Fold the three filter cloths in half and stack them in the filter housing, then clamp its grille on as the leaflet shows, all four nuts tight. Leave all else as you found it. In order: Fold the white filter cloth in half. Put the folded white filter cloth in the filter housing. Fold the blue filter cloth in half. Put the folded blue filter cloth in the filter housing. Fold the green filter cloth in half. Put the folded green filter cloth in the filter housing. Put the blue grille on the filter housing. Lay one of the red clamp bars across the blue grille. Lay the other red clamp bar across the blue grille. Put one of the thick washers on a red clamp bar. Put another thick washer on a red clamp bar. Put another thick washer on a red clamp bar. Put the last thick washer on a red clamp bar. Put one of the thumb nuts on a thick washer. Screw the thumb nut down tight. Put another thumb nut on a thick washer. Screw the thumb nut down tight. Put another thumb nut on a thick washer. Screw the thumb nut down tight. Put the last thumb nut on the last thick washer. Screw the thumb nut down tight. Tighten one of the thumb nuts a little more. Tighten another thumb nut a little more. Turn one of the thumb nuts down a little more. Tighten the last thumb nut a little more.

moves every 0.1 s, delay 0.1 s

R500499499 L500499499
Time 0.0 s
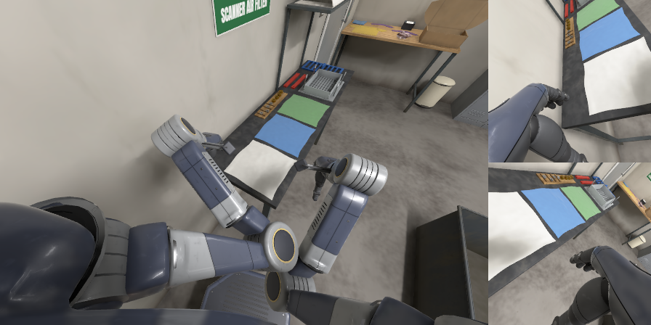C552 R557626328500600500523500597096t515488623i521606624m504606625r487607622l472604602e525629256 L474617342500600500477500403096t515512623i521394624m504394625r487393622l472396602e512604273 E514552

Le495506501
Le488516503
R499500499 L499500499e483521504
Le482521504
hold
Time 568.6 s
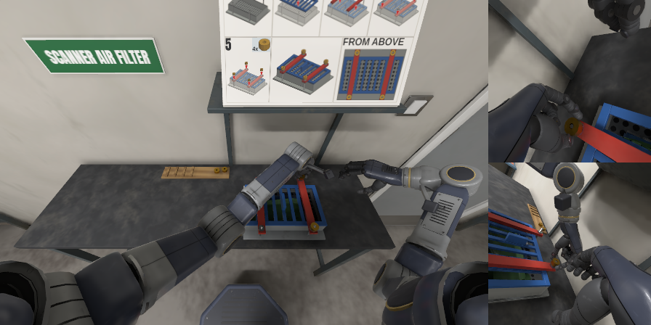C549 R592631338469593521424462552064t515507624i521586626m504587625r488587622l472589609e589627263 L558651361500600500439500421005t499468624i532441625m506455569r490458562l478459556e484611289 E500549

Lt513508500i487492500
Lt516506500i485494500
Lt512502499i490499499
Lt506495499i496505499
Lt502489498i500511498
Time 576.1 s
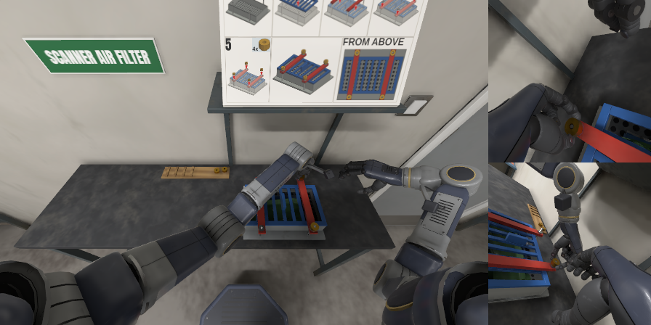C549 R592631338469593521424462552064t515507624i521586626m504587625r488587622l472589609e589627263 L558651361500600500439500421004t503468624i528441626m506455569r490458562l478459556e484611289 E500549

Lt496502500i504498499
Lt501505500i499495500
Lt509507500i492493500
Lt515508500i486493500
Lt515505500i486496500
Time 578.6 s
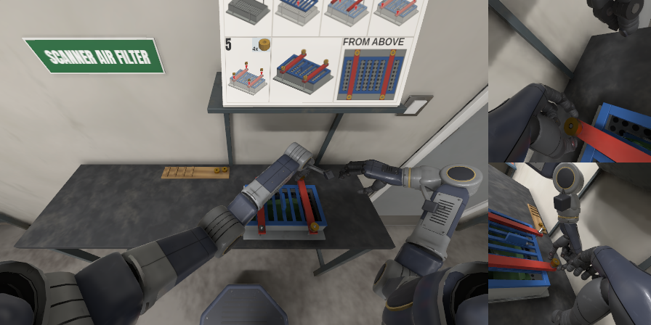C549 R592631338469593521424462552064t515507624i521586626m504587625r488587622l472589609e589627263 L558651361500600500439500421015t508475625i522434626m506455569r490458562l478459556e484611289 E500549

Lt506495499i496505499
Lt502489498i500511498
Lt501488498i502513498
Lt498489498
Lt497490498i502511497
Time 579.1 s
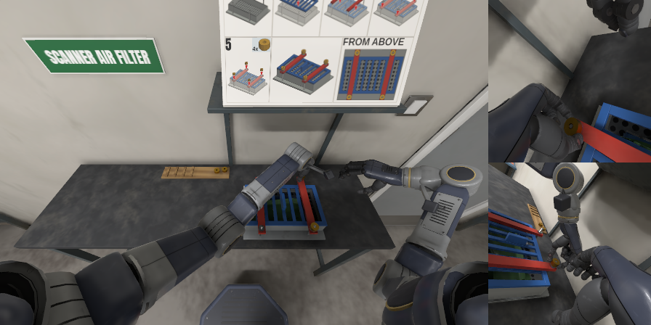C549 R592631338469593521424462552064t515507624i521586626m504587625r488587622l472589609e589627263 L558651361500600500439500421012t516473624i516437626m507455569r490458562l478459556e484611289 E500549

Lt496489497i503511496
Lt495488497i504512496
L498499499t495487497i505512496
Lt496486498i505513497
Lt497485498i503513497
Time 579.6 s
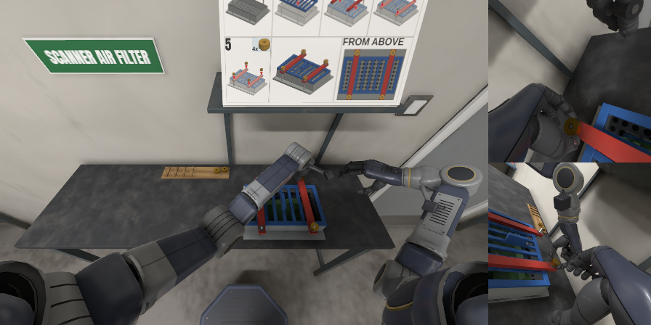C549 R592631338469593521424462552064t515507624i521586626m504587625r488587622l472589609e589627263 L558651361500600500439500421010t509472624i522438626m506455569r490458562l478459556e484611289 E500549

Lt499485498i501514497
Lt501486498
Lt496498500i503502499
Lt495502500i504499499
Li503498500
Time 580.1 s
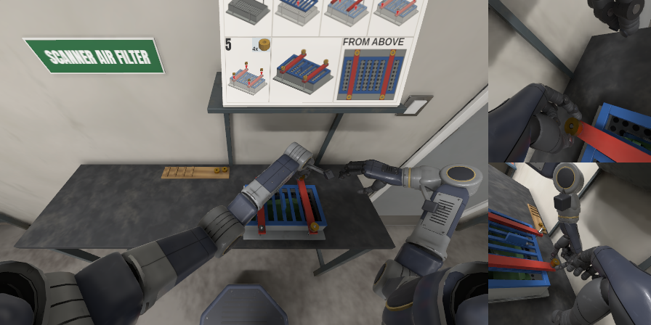C549 R592631338469593521424462552064t515507624i521586626m504587625r488587622l472589609e589627263 L558651361500600500439500421004t501467624i530441626m506455569r490458562l478459556e484611289 E500549

Lt502506500i497495500
Lt510508500i490493500
Lt516508500i485493500
Lt515504500i488497500
Lt508498499i493503499
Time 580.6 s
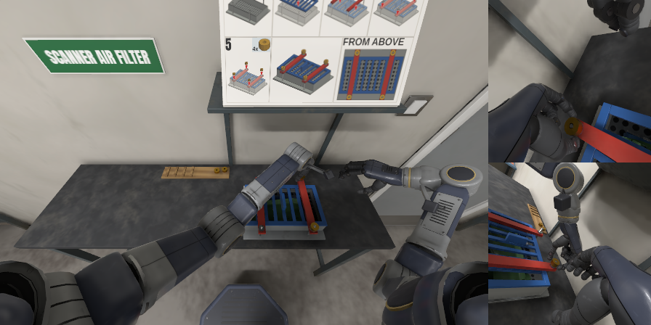C549 R592631338469593521424462552064t515507624i521586626m504587625r488587622l472589609e589627263 L558651361500600500439500421017t512476625i519433626m506455569r490458562l478459556e484611289 E500549

Lt503491498i499509498
Lt500487498i501512498
Lt498489498i502512498
hold
Lt497489498i503511497
